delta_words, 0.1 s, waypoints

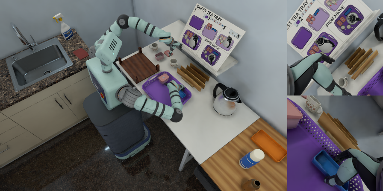R 205 1297 903, 1 100 1, 81 -1 59, 45, tips 12 10 104, 18 67 105, 4 67 105. L 166 966 1035, 0 100 0, -83 0 -56, 81, tips 13 15 101, 17 -91 104, 3 -95 103. Base. Camera 1318, -6 83 56, 100 8 0

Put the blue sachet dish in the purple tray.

R up 1 away 1 open 2t500499500i500502500m500502500 L up 1 tipaway 0t501501500i500497498m500500500 B500501500
